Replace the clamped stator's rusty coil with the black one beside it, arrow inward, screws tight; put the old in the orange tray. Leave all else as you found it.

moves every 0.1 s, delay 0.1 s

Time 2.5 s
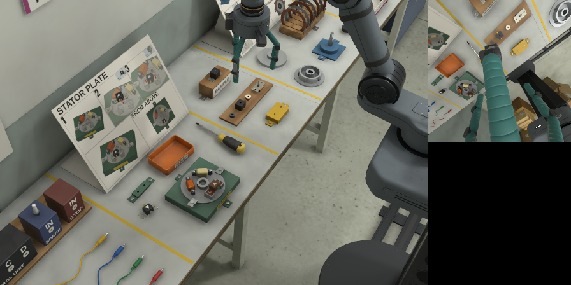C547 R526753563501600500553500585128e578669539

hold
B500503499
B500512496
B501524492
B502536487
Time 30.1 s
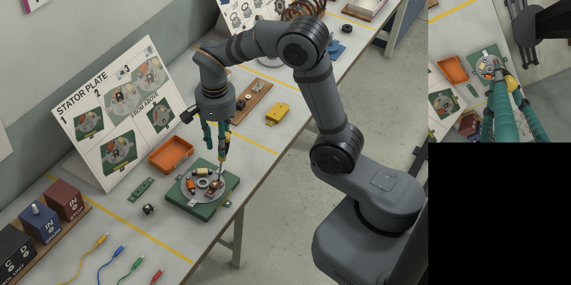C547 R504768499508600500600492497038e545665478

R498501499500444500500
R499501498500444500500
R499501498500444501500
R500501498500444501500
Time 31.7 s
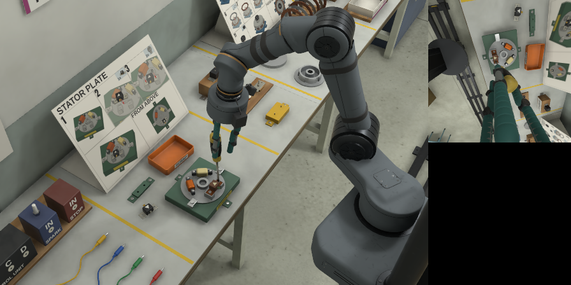C547 R506768497492600498402492483038e560664484

R501501500500488499500
R500501500
hold
hold
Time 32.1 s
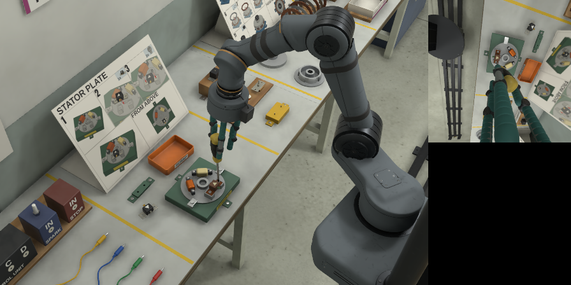C547 R506768498493600497407492464038e560665485

hold
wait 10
R499497499
R497494498500504500500
R496494498500523500500
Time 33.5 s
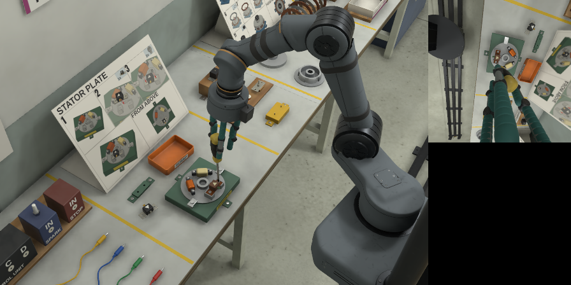C547 R505767497493600497407492465038e560664484

R498497499500544500500
R498500500500553500500
R498500500500555500500
R498500501499555499500
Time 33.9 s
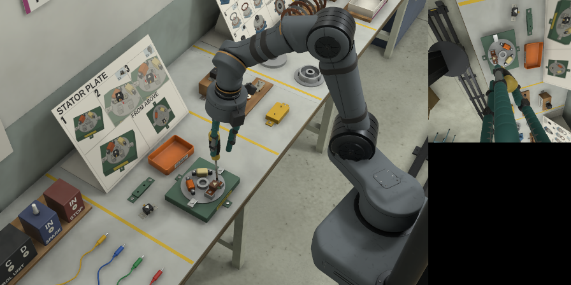C547 R504766497492600502404492527038e559663481

R498500501499555500500
R499500501500555500500
R500500501500555500500
R499499501500555500500
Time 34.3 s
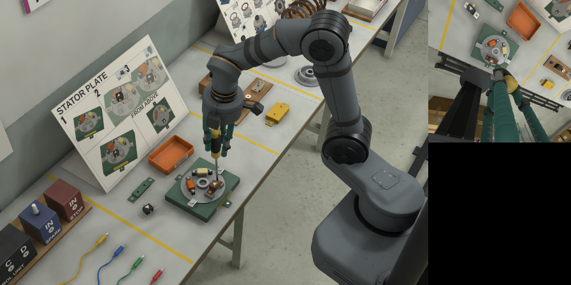C547 R504766497497600506455493589038e555663478

R499500502500555500500
R500500502500555500500e490503501
R501500502499555500500
R501500502499555500500
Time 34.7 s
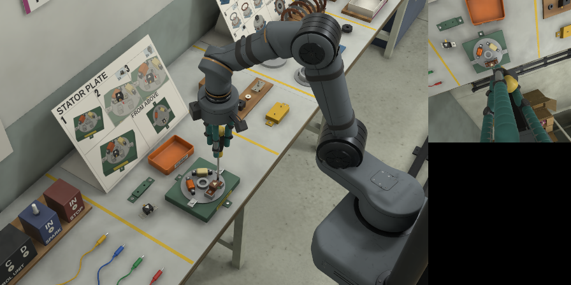C547 R504766498503600507535492593038e550664478

R501500502500555500500
R501500501500555500500
R502500501500555500500
R502500501500555500500
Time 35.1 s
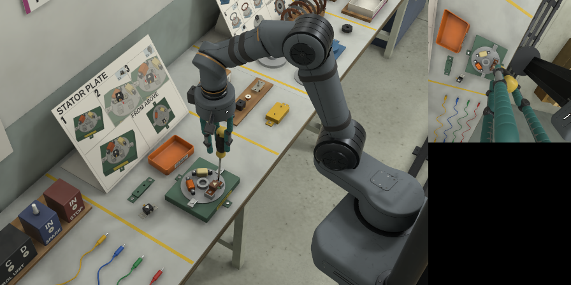C547 R504766499507600502593493537038e547665478

R502500501500554500500
R502500499500554500500
R502499499500555500500
R502499499500555500500
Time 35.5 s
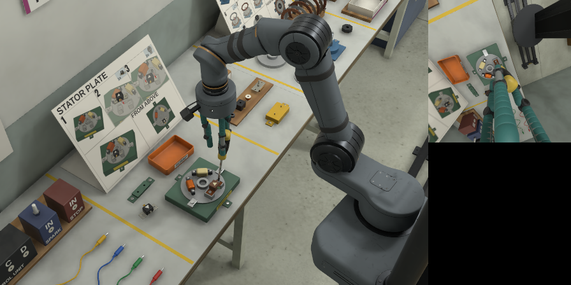C547 R505766499507600496590492457038e546665478

R502500499500555500500
R501500499500554499500
R501500499500551499500
R501504499500532500500
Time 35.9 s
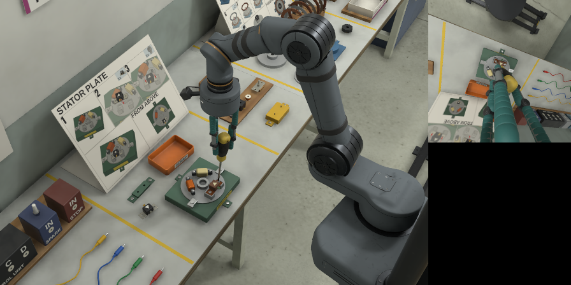C547 R505766498502600492531492405038e548664476

R500507499500507500500
R499505501500478500500
R499502502500456499500
R498502502501446500500
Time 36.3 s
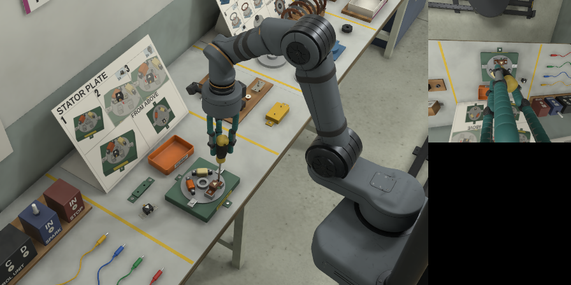C547 R505768498503600492535492407038e546665478

R499502502501444501500
R498502501501443501500
R497502501500444500500
R497502501500444500500
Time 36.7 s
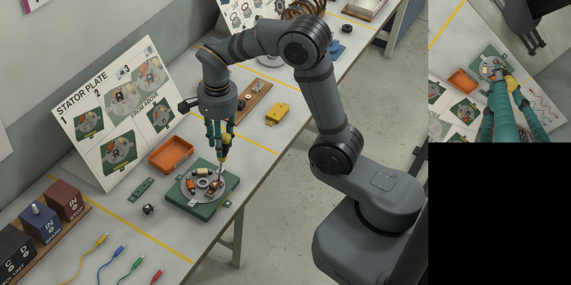C547 R505767499507600497592492462038e545665478

R498502500500443501500
R499502499500443501500
R498502498500444501500
R498502498500444500500
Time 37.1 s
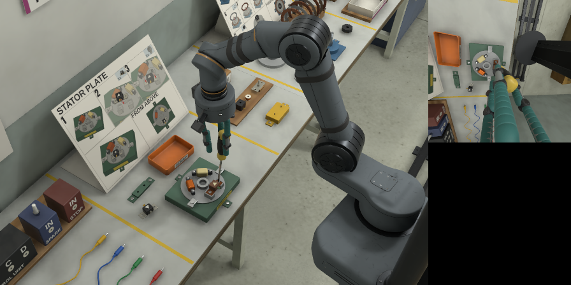C547 R504767499507600503590492543038e547665477

R498502498500443500500
R500501498500443501500
R500501498499444501500
R500501498500444500500
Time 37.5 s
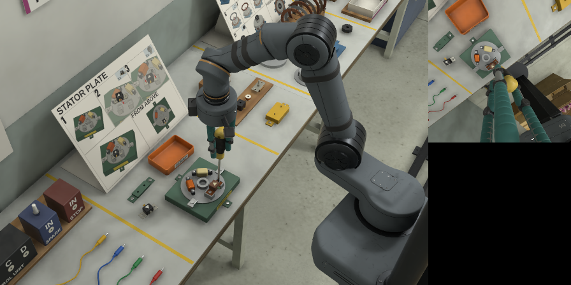C547 R504767498502600508528492596038e551664477

R500501498500444500500
R501501499500444500500
R501501499500444500500
R502501499500445500500
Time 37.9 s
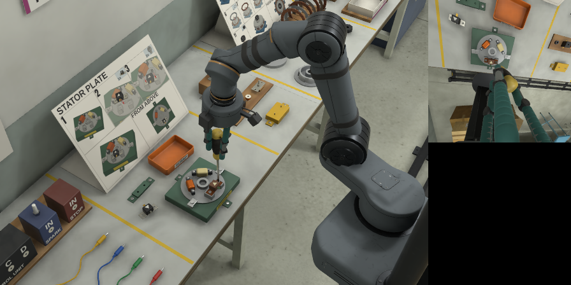C547 R504767497496600507448492585038e556663479

R502501500500445500500
R502501500500444500500
R502501501501444499500
R502501501501445499500
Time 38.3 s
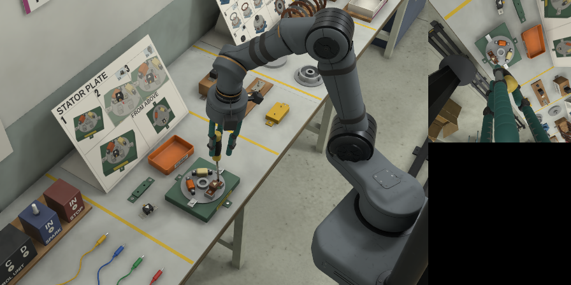C547 R505767497492600501402492518038e559664482

R502501501501449500500
R502501501500467500500
hold
hold
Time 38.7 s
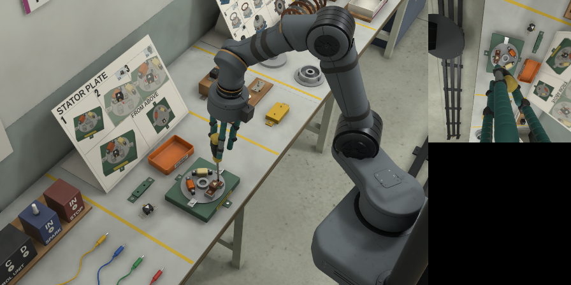C547 R506767498492600496409492459038e560665485

hold
hold
hold
hold
hold
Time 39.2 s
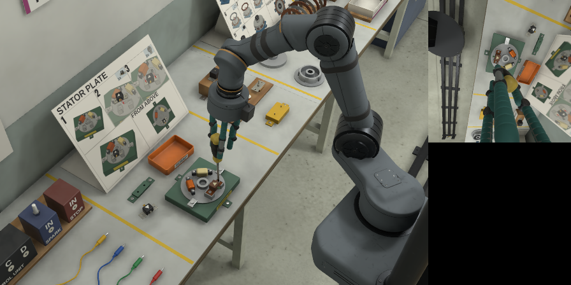C547 R506767498493600496409492459038e560665485

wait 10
R499497499
R497494498500504499500
R496494498500523499500
R497498499500543500500
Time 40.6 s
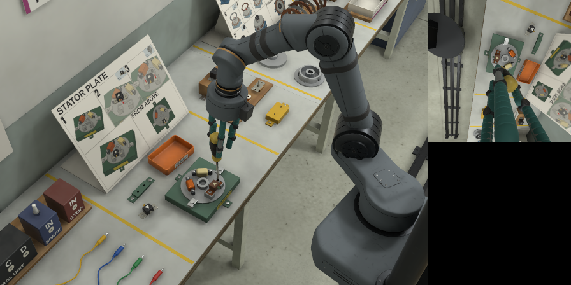C547 R505766497493600497404493473038e559664484

R498500500500553500500
R498499500499555500500
R498499501499555500500
R498500501500555500500
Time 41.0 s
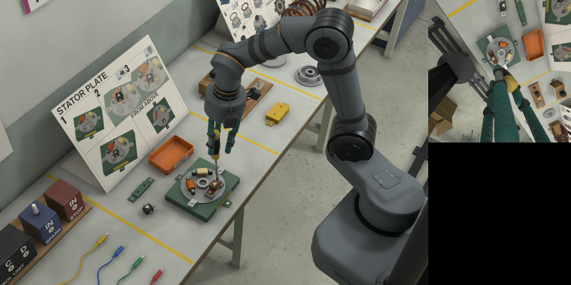C547 R504766497493600503414493551038e558663480

R499500501500555500500
R499500501500555500500
R499500501499555500500
R500500502499555500500
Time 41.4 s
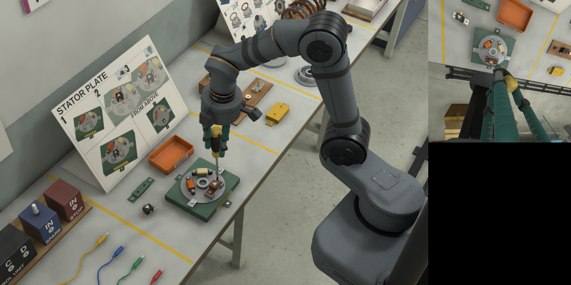C547 R504766498498600507479493597038e554663478

R500500502500555500500
R500500502500555500500
R501500502500555500500
R501500502500555500500e493503503
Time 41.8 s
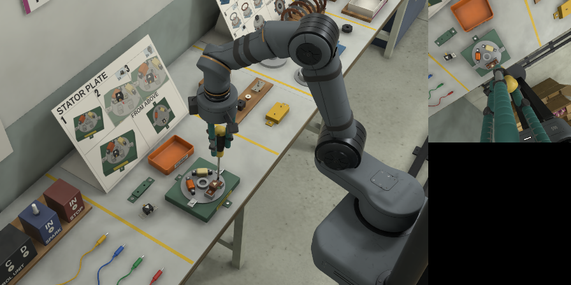C547 R504766499504600506557493582038e549664477

R502500501500554500500
R502500501500554500500
R502500500500555500500
R502500500499555500500
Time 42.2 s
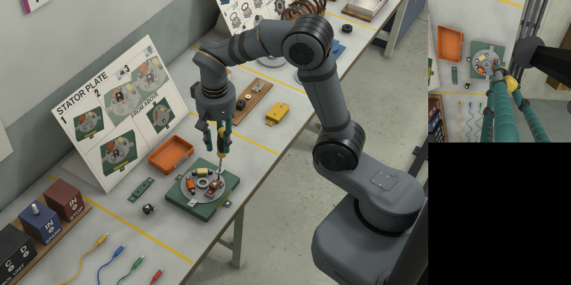C547 R504766499508600501599492513038e547665478

R502500500500555500500
R502500500500555500500
R502500499500554500500
R502499499500555500500
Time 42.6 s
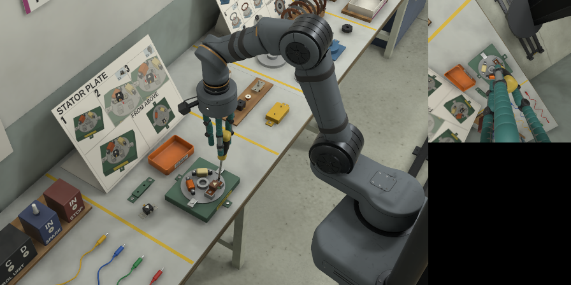C547 R505766499506600495577492437038e547665478

R501499499500555500500
R500500498500551500500
R501504499500532499500
R500507500500507500500
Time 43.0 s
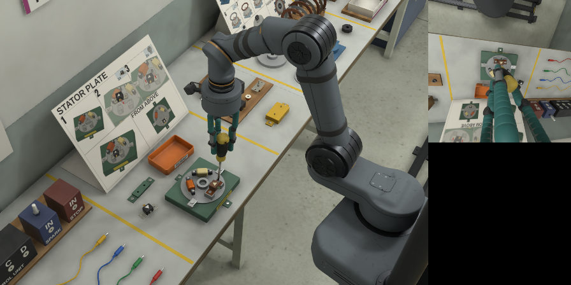C547 R505766498501600492519492402038e547664476

R500505501500478500500
R499502502500456500500
R498502502500446500500
R498502502501444500500
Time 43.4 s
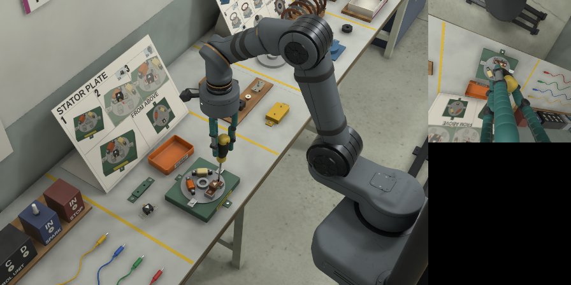C547 R505767499505600494565492425038e545665478

R498502501501443501500
R498502501501443501500
R498502500500444500500
R497502500500444500500
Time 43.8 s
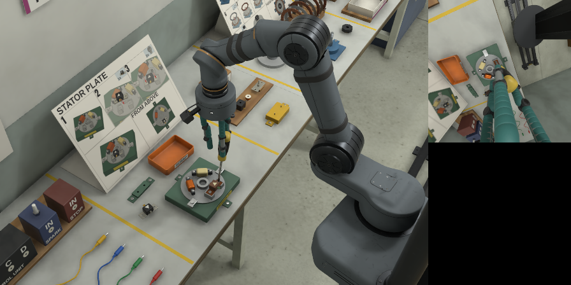C547 R504767499508600500600492498038e545665478

R498502499500443501500
R499502499500443501500
R499502498500443501500
R498502498500444500500
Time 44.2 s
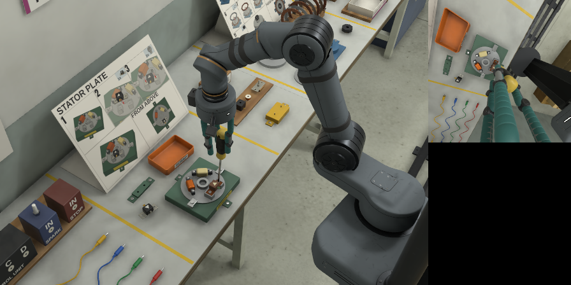C547 R504767498505600506568493573038e548664477

R499501498500444500500
R500501498500443500500
R501501498500443500500
R501501498500444500500
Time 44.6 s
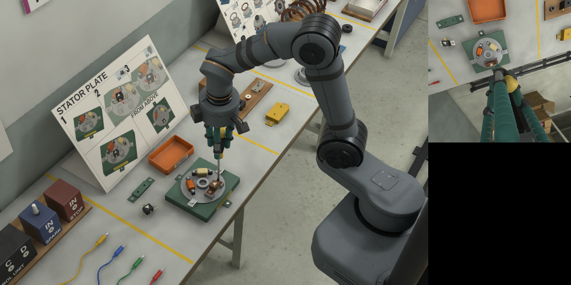C547 R504767498499600508491492599038e553663477

R501501499500445500500
R501501499500444500500
R502501499500444499500
R502501500500445499500
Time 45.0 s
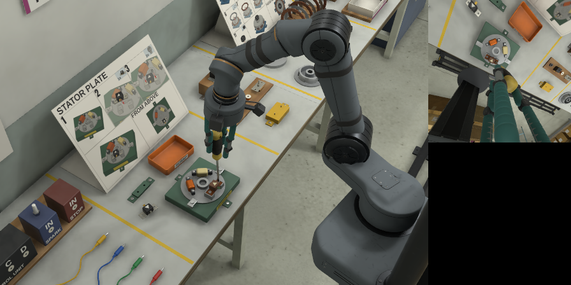C547 R505767497494600505420492560038e557663480

R502501500500445500500
R503501501500444500500
R502501501501444500500
R502501501501448499500
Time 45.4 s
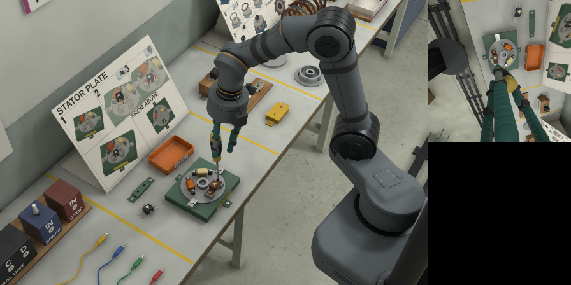C547 R506767497492600498402492481038e560664484

R501501501501468499500
R501501500501489500500
hold
R501501501500500499500
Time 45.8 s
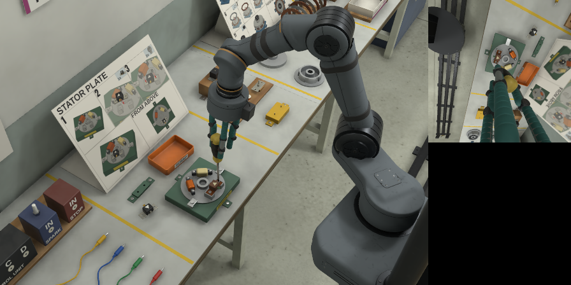C547 R506767497492600497412492454038e560665485

hold
hold
hold
hold
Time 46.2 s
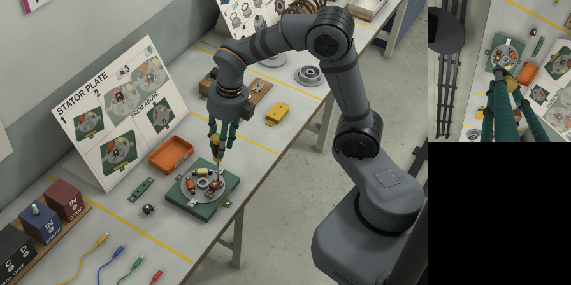C547 R506767498493600496412492454038e560665485

hold
hold
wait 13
R498497499
R497494498500504500500
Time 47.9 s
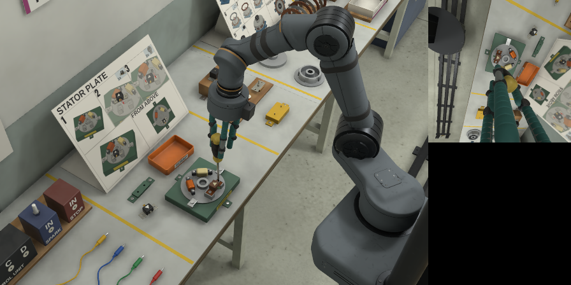C547 R506767498493600496412492454038e560665485

R496494498500523500500
R497497499500543500500
R498500499500553500500
R498500499499555500500
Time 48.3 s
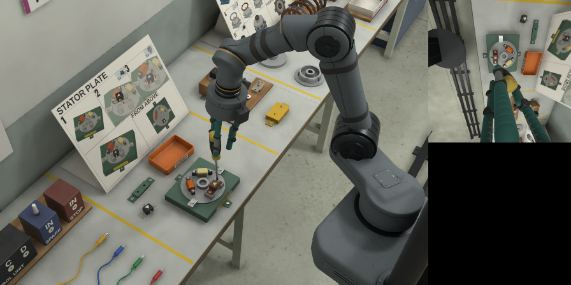C547 R505766497492600500400492506038e560664482

R498499500499555500500
R498500501499555500500
R498500501500555499500
R499500501500555499500
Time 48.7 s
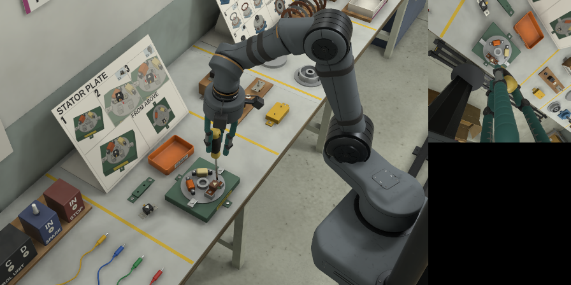C547 R504766497496600505437493577038e556663479

R499500502500555500500
R499500502500555500500
R500500502500555500500
R500500502500555500500
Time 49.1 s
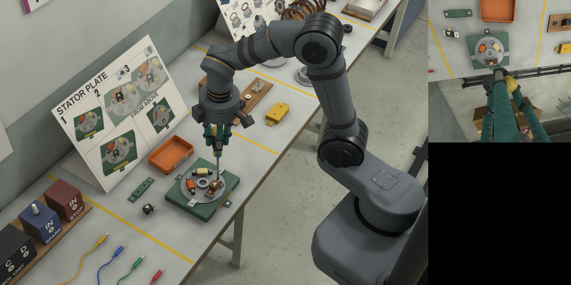C547 R504766498502600507514493599038e551664477

R501500501500555500500
R501500502500554500500
R501500502500554500500e495502503
R501500501500555500500
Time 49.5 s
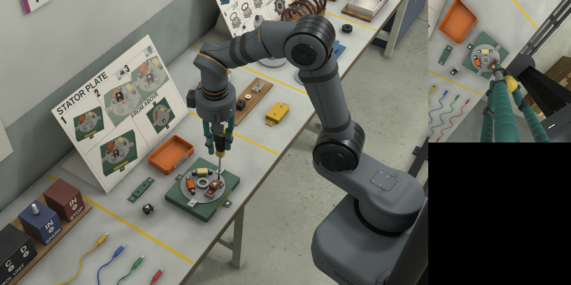C547 R504766499507600504582492557038e547665477

R502500501500555500500
R502500501500555500500
R502500500500555500500
R502500500500555500500
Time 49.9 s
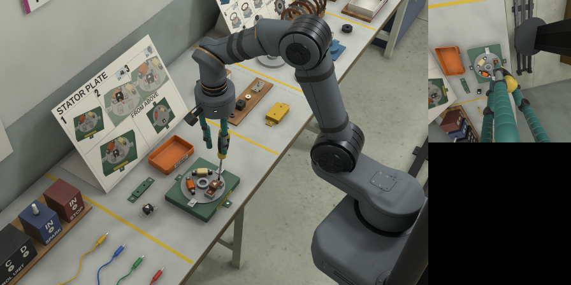C547 R505766499508600497597492478038e546665478

R502499499500554500500
R502499499500554500500
R502500498500555500500
R501500498500551500500
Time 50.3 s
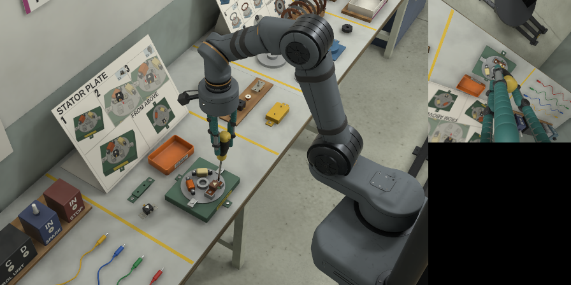C547 R505766498503600493550492414038e547664477

R501503500500532499500
R500507500500508499500
R499506501500478500500
R499502501500455500500
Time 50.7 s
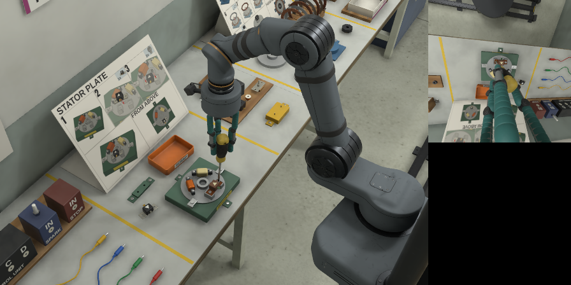C547 R505767498503600492537492408038e546664477

R498502502501446500500
R498502501501444500500
R498502501500443501500
R498502501500443501500
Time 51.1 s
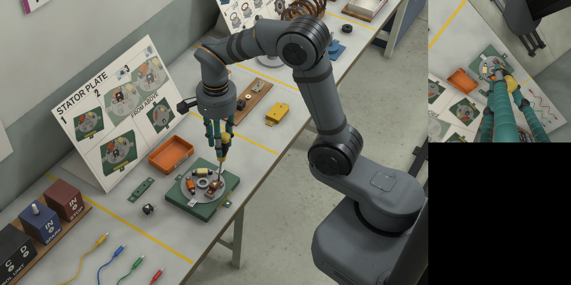C547 R505767499507600497593492464038e545665478

R498502500500444501500
R498502499500444500500
R498502499500443500500
R498502499500443501500
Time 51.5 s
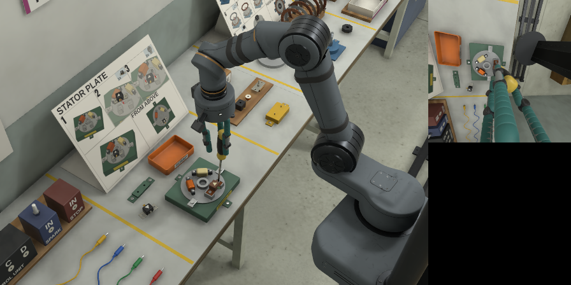C547 R504767499507600503589492544038e546665477

R499502498500444501500
R499501498500444500500
R499501498500443500500
R500501498500443500500
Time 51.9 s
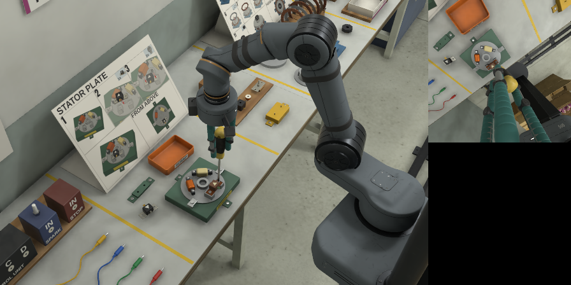C547 R504767498503600508527492596038e550664477

R501501498500444500500
R501501498500444500500
R501501499500445500500
R502501499500445500500
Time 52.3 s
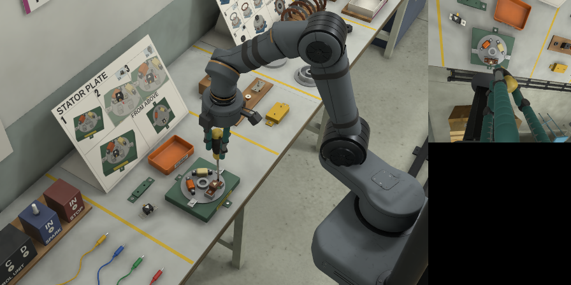C547 R504767497496600507447492584038e556663478

R502501500500444500500
R502501500500444499500
R502501501500445499500
R503501501501445500500
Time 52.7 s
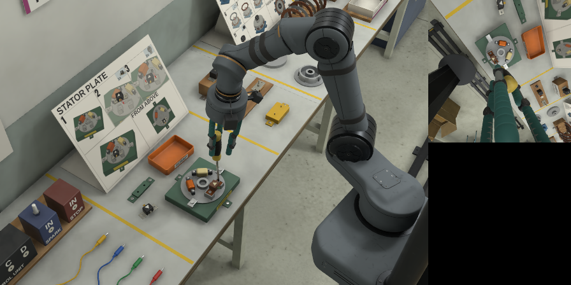C547 R505767497492600501402492517038e559664482

R503501501501444500500
R502501502501448499500
R501501501501468499500
hold
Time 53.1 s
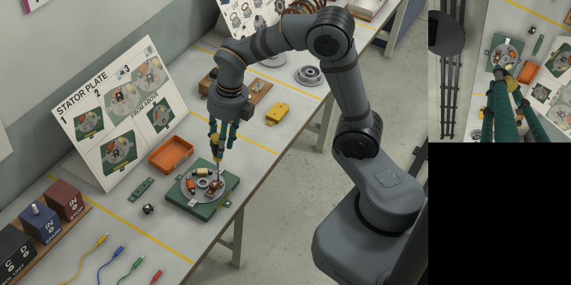C547 R506767498493600495414492450038e560665485

R501501500501498500500
hold
hold
hold
